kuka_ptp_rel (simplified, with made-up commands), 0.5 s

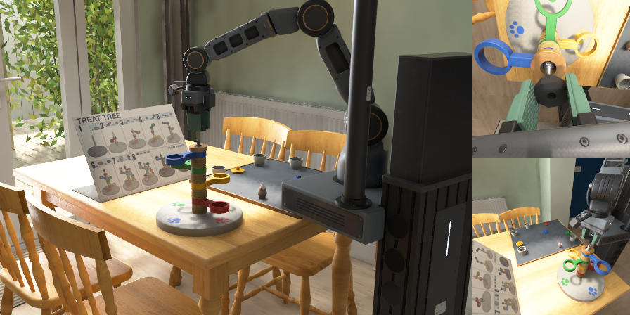R joints -46 21 94 0 64 -158, 383 338 290, 0 0 -100, 42 -91 0, 35. Torso joints 508. Base. Camera -903 1136 592, 78 -57 -25, -59 -81 0

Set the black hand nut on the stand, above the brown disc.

PTP_REL {A1 -0.54, A2 1.23, A3 -0.45, A4 -0.26, A5 -0.45, A6 0.53}
GRIP(25.1)
